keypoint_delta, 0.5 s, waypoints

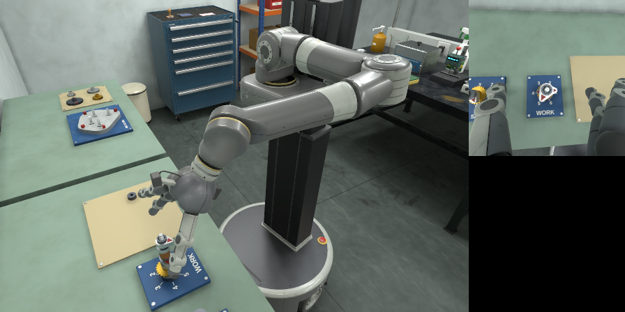R -161 545 473, -53 82 -21, -42 -3 91, 152, tips 0 -92 177, 30 123 158, 0 89 179, -30 122 160. Base. Camera 1551, -1 58 82, 100 1 0

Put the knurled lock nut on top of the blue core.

R499481553520506530518510450t500519500i500502499m500478500r500503497 B500500500
